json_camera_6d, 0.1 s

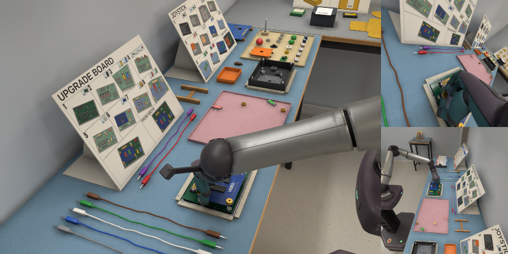R 27 170 914, 3 82 57, -18 -56 81, 11, tips 18 29 106, 17 66 108, 6 43 73, -10 41 63, -22 40 57. Base. Camera 693, -3 -82 -57
{"arm": {"position": [0.027, 0.170, 0.914], "rotation": [-0.983, 0.127, -0.135, -0.183, -0.558, 0.810], "gripper": 0.011, "thumb": [0.018, 0.029, 0.106], "index": [0.017, 0.066, 0.108], "middle": [0.006, 0.043, 0.073], "ring": [-0.010, 0.041, 0.063], "little": [-0.022, 0.040, 0.057]}, "base": [0.000, 0.000, 0.000]}

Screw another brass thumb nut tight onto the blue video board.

{"arm": {"position": [0.026, 0.169, 0.915], "rotation": [-0.823, 0.344, -0.451, -0.567, -0.458, 0.685], "gripper": 0.011, "thumb": [0.018, 0.029, 0.106], "index": [0.017, 0.066, 0.108], "middle": [0.006, 0.044, 0.074], "ring": [-0.010, 0.041, 0.064], "little": [-0.022, 0.040, 0.058]}, "base": [0.000, 0.000, 0.000]}
